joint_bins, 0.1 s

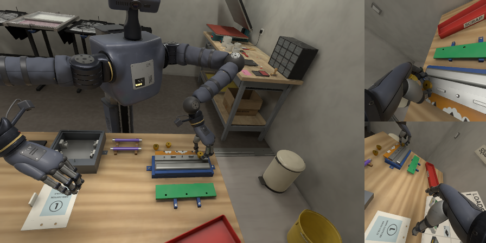R joints 81 116 -76 118 118 -62 -39, 329 -461 196, 0 0 -100, 80 60 0, 96, tips 15 -12 123, 21 106 124, 4 106 125, -13 107 122, -28 104 102. L joints 98 20 -115 116 49 -75 110, 485 25 68, 0 -1 -100, -100 -4 0, 20, tips 16 -29 124, 24 -64 125, 5 -65 124, -10 -43 56, -22 -42 51. Torso joints 708. Base. Camera 733 -495 670, -46 64 -61, 74 66 13

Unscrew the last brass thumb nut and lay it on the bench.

128 128 127 128 128 128 128 255 128 128 128 128 128 128 128 128 128 128 128 128 128 128 128 124 116 134 113 145 104 158 14 128 128 128 128 128 128 128 128 128 128 128 128 128 128 128 129 128 128 128
